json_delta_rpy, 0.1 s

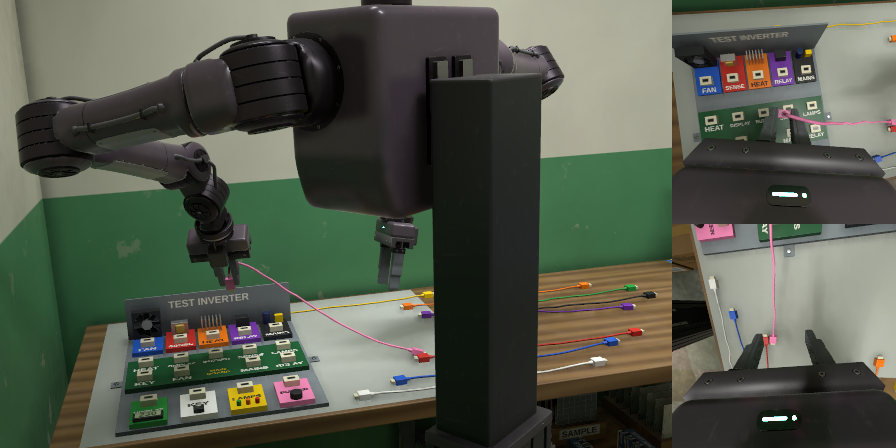R 277 -263 989, 2 22 -98, 83 -55 -11, 60. L 476 -20 1023, 30 -40 -86, -75 -66 5, 17. Base. Camera -612 840 1442, 66 -71 -23, -74 -67 -5

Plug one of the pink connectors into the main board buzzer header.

{"right": {"position": {"x": -3.7, "y": -5.6, "z": -1.3}, "rotation": {"roll": -3.0, "pitch": 0.6, "yaw": -1.7}}, "left": {"position": {"x": 7.6, "y": 5.2, "z": -12.4}, "rotation": {"roll": 0.7, "pitch": -0.2, "yaw": 2.8}, "grip": 0.00}}
